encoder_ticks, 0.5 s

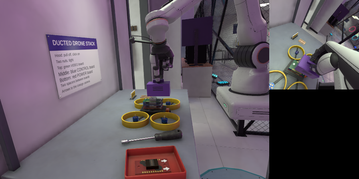R joints -27 9 112 -64 96 101, 500 67 1057, 1 -3 -100, -1 -100 3, 7, tips 21 53 176, 34 81 178, 9 81 177, -14 61 79, -31 60 72. Torso joints 562. Base. Camera 383 887 1215, 28 -93 -25, -96 -27 -8
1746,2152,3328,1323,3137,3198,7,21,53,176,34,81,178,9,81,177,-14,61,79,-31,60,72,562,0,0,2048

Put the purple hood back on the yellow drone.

1736,2152,3340,1333,3135,3207,0,23,72,169,32,71,174,8,72,173,-14,62,79,-30,59,72,562,0,0,2048
